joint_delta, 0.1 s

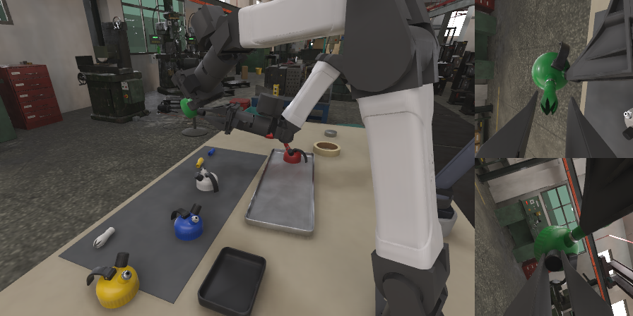R joints 32 40 109 -73 104 92, 578 20 183, 93 28 22, -19 -15 97, 18. L joints 23 19 78 31 92 103, 560 48 238, 74 -28 -61, -63 3 -78, 36. Camera 178 583 363, 41 -81 -43, -89 -46 1

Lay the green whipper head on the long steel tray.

R500500500500500500490 L500500505486500567500
